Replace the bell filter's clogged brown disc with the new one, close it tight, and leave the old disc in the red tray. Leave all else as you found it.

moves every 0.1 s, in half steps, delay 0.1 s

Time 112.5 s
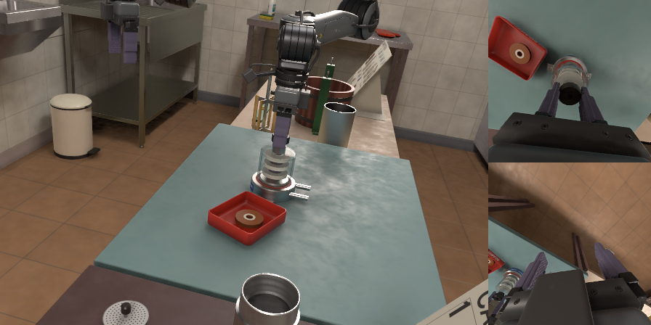C525 R433561518500600500445500583094e455525603 L531588473500600500528500596038e577525547

L500500500500608500500
L500500500500608500500
L500500500500608500500
L502500501500608500500
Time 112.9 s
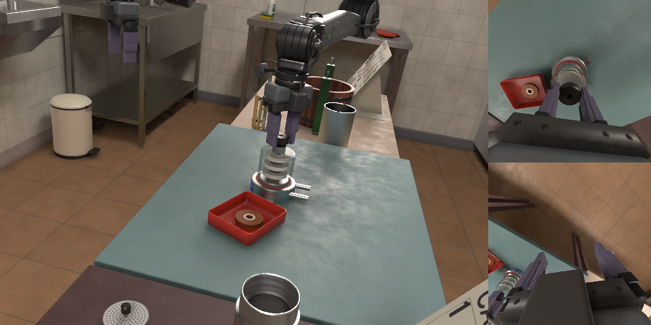C525 R433561518500600500445500583094e455525603 L531588473500600500590500544038e578525549

L502500501500608500500
L502500501500608500500
L502500501500608500500
L502500501500608500500
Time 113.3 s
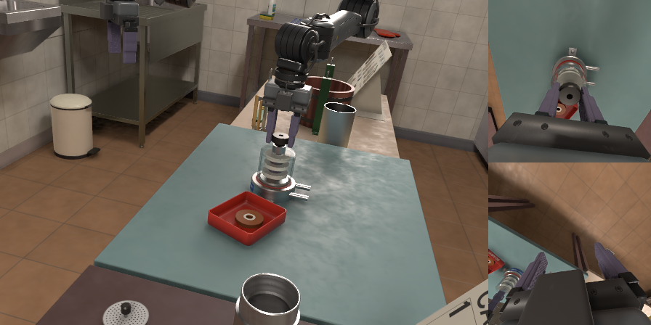C525 R433561518500600500445500583094e455525603 L531588473500600500593500463038e578525550

L502500501500608500500
L502500501500608500500
L502500501500608500500
L502500501500608500500e484502481
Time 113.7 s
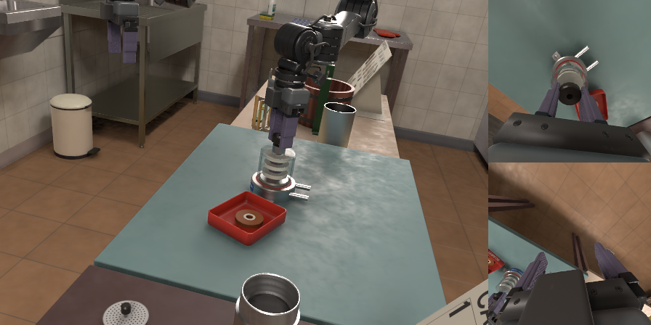C525 R433561518500600500445500583094e455525603 L531588473500600500535500406038e576525549

L502500501500608500500
L502500501501608498500
L502500501501608498500
L502500501501608498500
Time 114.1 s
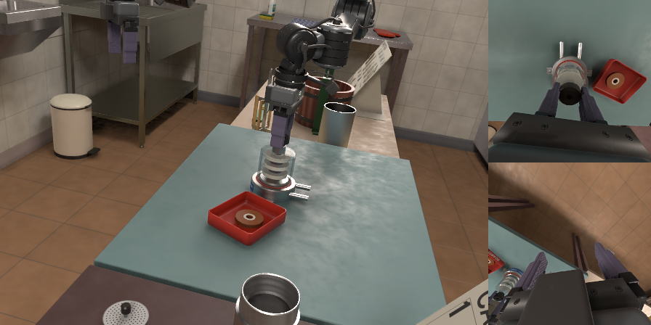C525 R433561518500600500445500583094e455525603 L531588473500600500454500411038e573525545

L503500499500608500500e495500485
L503500499500608500500e501500496
L503500499500604500500e501500498
L503500499500584500500e501500498
